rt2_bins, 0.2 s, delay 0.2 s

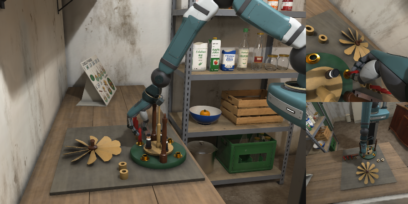R 597 -161 91, -17 -7 -98, 98 -15 -16, 6, tips 16 36 124, 24 57 125, 6 58 124. Camera 608 848 521, -6 -96 -29, -100 5 2

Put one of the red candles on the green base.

0 128 128 128 128 128 128 197 127 125 128 128 133 128 128 130 128
